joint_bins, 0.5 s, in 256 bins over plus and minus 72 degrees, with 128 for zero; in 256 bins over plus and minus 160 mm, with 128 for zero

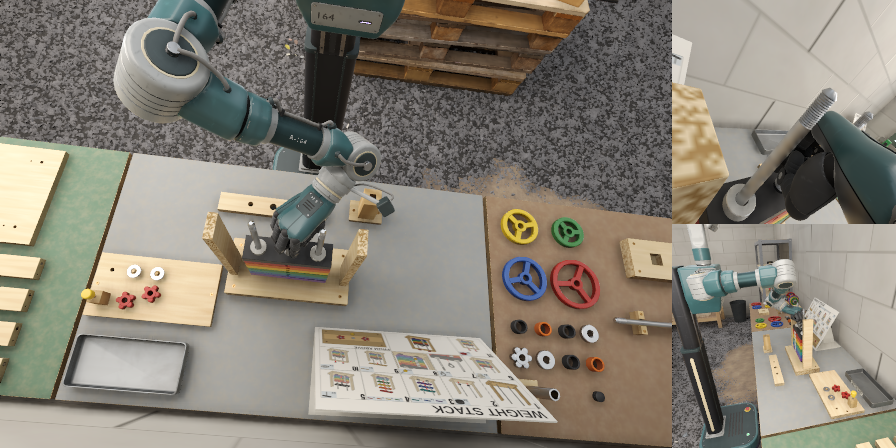R joints 97 10 -122 110 46 -107 148, 532 -31 244, 37 -21 -91, 67 -62 41, 0, tips 21 44 81, 18 45 123, 6 43 74, -10 40 66, -22 39 60. Torso joints 754. Base. Camera 719 -1 933, -35 7 -93, -8 99 10

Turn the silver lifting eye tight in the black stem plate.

125 129 128 137 128 121 135 0 128 128 128 128 131 129 128 128 128 128 128 128 128 128 128 132 128 128 128
